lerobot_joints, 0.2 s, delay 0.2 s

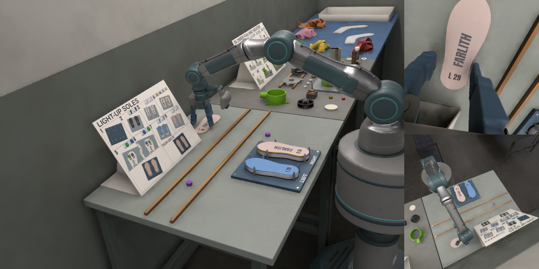R joints -18 57 57 -9 71 -89, 714 178 827, -3 -17 -99, -94 -34 9, 68. Torso joints 79. Base. Camera -394 1314 1594, 64 -62 -46, -73 -67 -10
{"j1.pos": -17.6, "j2.pos": 57.3, "j3.pos": 56.8, "j4.pos": -9.0, "j5.pos": 70.5, "j6.pos": -89.2, "grip.pos": 75, "t1.pos": 79.4, "forward.pos": 0.0, "left.pos": 0.0, "turn_left.pos": 0.0}

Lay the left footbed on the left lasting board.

{"j1.pos": -17.6, "j2.pos": 57.8, "j3.pos": 57.1, "j4.pos": -9.1, "j5.pos": 69.6, "j6.pos": -89.0, "grip.pos": 75, "t1.pos": 79.4, "forward.pos": 0.0, "left.pos": 0.0, "turn_left.pos": 0.0}
